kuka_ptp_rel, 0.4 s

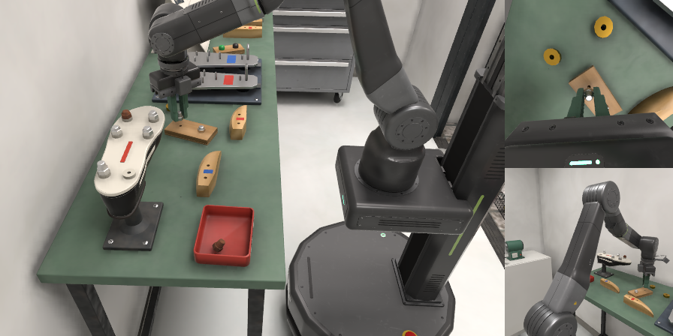R joints -3 37 76 0 66 -129, 600 -32 51, 2 1 -100, -74 -67 -2, 16. Torso joints 331. Base. Camera 389 794 595, 2 -76 -65, -100 -5 2

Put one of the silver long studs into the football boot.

PTP_REL {A1 -1.76, A2 -10.22, A3 1.70, A4 -0.28, A5 -2.54, A6 -5.56}
GRIP(0.6)
